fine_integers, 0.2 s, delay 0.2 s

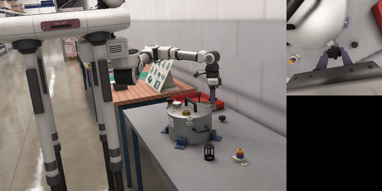R 698 3 185, 0 0 -100, 41 91 0, 39. Base. Camera -26 -1242 660, 25 92 -29, 95 -29 -9
69804,287,18518,6628,30684,51,3862,0,0,0

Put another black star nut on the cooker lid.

69814,388,18318,20030,24271,-27,49,-10,3,0
